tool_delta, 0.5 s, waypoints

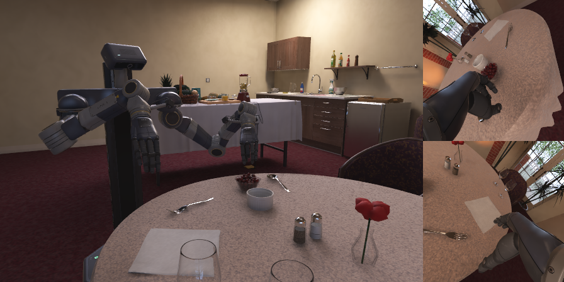R -185 238 848, 0 100 0, 39 0 -92, 96, tips 15 -12 123, 21 106 124, 4 106 125, -13 107 122, -28 104 102. L 143 330 1199, 6 100 -5, 14 4 99, 9, tips 15 -27 125, 21 -67 126, 6 -35 98, -12 -79 122, -27 -93 108. Camera 409, 0 20 98, 100 1 0

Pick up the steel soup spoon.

R500500500500500500500 L385443522508493568501t500500500i500500500m499499500r500500500l500500500
